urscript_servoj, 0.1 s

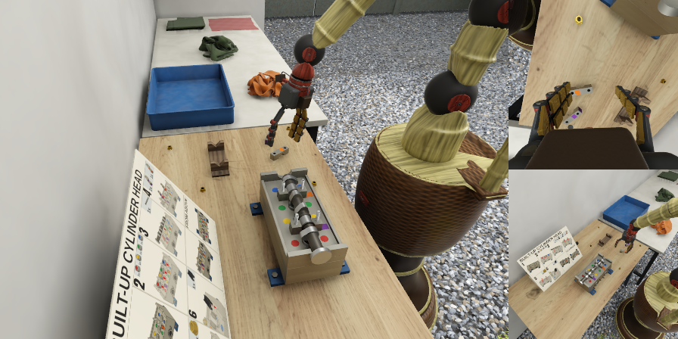R joints 15 -6 32 116 5 27 -137, 471 -108 102, 19 -1 -98, 87 46 16, 93. Torso joints 161. Base. Camera 722 709 659, -15 -76 -63, -98 18 1
servoj([0.2695, -0.1028, 0.5602, 2.0231, 0.0945, 0.4747, -2.3958])
rq_move(75)
set_torso([0.161])
set_base([0.000, 0.000, 0.0000])

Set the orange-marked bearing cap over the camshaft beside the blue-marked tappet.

servoj([0.3137, -0.0115, 0.5498, 1.9512, 0.0230, 0.5680, -2.4149])
set_base([0.000, 0.000, 0.0003])
